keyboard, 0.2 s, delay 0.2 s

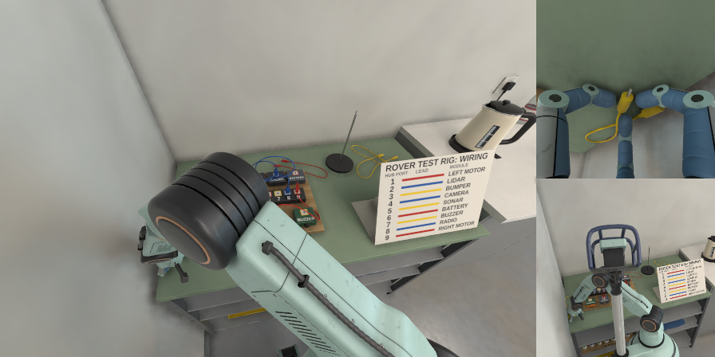R -320 700 292, -23 93 29, -96 -18 -19, 27, tips 0 -21 131, 18 11 132, -19 11 133. Base. Camera 1554, 0 73 68, 100 0 0

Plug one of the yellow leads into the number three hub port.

> x10 thumb 0 2 0 index -3 -2 0 middle -2 0 0
